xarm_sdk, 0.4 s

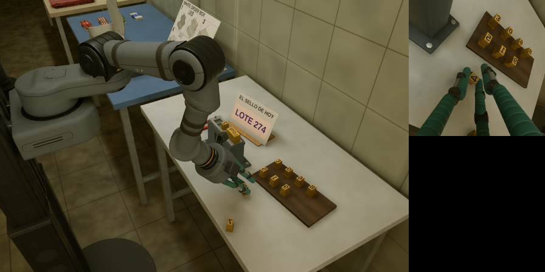R 511 -255 842, 62 -5 -78, 78 -6 62, 27. Base. Camera 100 -821 1601, 34 70 -63, 89 -45 -3
arm.set_servo_cartesian([511.0, -254.9, 841.7, 141.5, 0.1, 85.2])
arm.set_gripper_position(178)
base.move(0.0, 0.0, 0.0)

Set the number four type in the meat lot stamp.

arm.set_servo_cartesian([538.3, -235.6, 907.6, 141.5, 0.1, 76.0])
arm.set_gripper_position(3)
base.move(0.0, -0.2, 0.0)
